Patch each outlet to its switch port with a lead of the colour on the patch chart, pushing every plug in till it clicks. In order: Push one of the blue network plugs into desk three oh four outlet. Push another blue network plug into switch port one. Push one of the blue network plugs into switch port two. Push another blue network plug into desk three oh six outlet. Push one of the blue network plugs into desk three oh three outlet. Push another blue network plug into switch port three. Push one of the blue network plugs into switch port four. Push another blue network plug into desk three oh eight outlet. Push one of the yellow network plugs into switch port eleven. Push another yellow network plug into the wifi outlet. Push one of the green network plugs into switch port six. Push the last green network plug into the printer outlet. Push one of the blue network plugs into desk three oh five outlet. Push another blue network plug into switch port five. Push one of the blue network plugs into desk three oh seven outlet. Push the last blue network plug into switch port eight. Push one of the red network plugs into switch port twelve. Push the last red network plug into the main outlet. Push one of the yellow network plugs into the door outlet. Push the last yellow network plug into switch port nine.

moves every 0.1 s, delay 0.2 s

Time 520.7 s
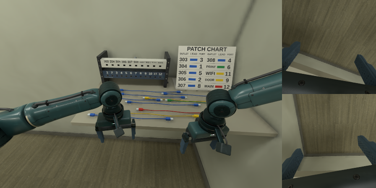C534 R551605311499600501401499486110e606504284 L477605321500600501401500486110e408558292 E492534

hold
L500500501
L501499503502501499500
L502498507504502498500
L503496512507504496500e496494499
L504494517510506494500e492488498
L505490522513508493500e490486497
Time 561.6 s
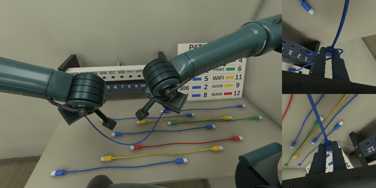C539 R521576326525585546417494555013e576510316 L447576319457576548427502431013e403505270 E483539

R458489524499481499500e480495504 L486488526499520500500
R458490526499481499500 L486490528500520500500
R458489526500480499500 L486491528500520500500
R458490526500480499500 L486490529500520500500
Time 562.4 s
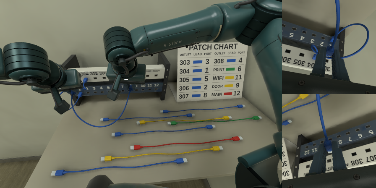C539 R486567344501586551400499503013e559509319 L436566339489576564402501482013e386511256 E483539

R491497506500496500500 L498533512500505500500e500514509
R497499502 L500539510e503517514
L502538511e505517516
L503532514
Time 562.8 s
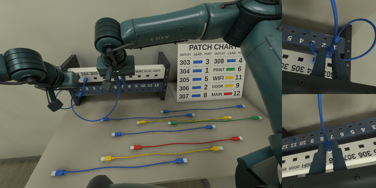C539 R479565348495586551400499492013e556510320 L434576345496577564400501493013e385517259 E483539

L504525517
R501500500500499500500 L503516515
L503510511
R500500500 L502504505
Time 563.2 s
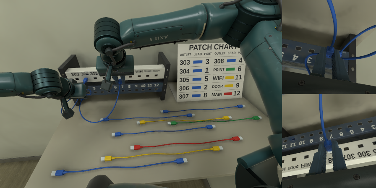C539 R479565348495586551400499492013e556510320 L435588352496577564400501493013e388523265 E483539

L501502502
hold
hold
hold
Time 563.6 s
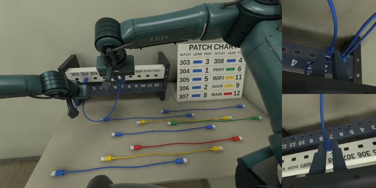C539 R479565348495586551400499491013e557510320 L436590354496577564400501493013e389524267 E483539

L499499504501500501500
L499498508502501501500
L500499509
L500500508
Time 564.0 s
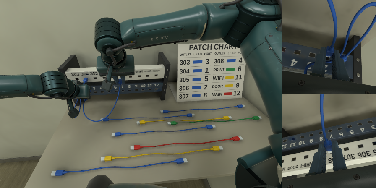C539 R479565348495586551400499491013e557510320 L435590355495576565400500493013e390524267 E483539

L500500508
L500500508
L499500509
L499500511
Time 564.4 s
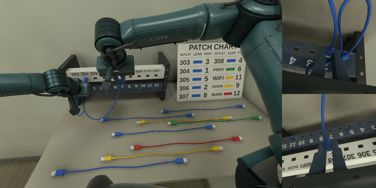C539 R479565348495586551400499491013e557510320 L435590358496576565400500494013e391524269 E483539

L499500512
L499500513
L499500512
hold
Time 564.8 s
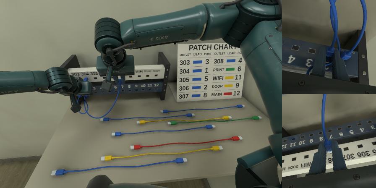C539 R479565348495586551400499491013e556510321 L435590361496576565400500494013e392525271 E483539

L499500504
L500500499
L500500498
hold
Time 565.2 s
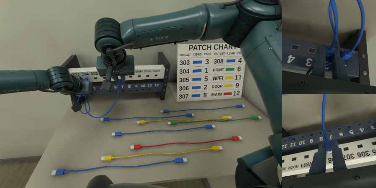C539 R479565348495586551400499491013e557510320 L435590360496576565400500493013e392525270 E483539

hold
hold
L500500502500499500500
L500500505501499500500
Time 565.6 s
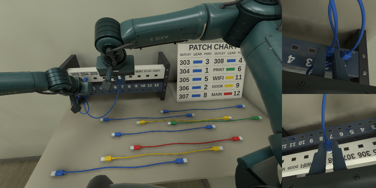C539 R479565348495586551400499491013e557510320 L435590360496575566400500493013e391525269 E483539

L499500509
L499500513
L499500514
L499500511
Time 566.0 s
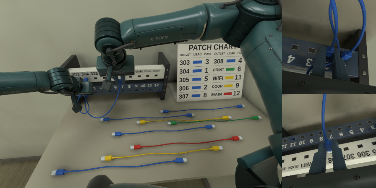C539 R479565349495586551400499491013e556510321 L435590361495576565400500492013e392525271 E483539

L499500505
L500500499502501500500
L500500498
hold
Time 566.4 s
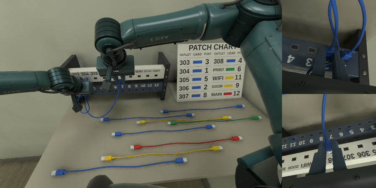C539 R479565348495586551400499491013e557510320 L435590360494575566400500492013e392525270 E483539

hold
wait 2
L500500498
hold
hold
